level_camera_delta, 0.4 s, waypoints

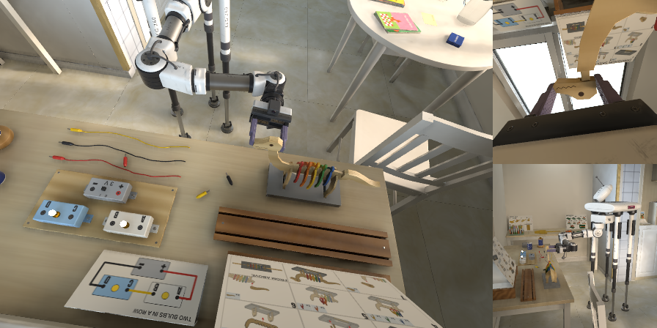R 94 485 327, -14 -1 -99, 98 11 -14, 71. Base. Camera 1432, 7 88 47, 100 -8 0

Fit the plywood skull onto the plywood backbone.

R500506500500500500490 B500500500
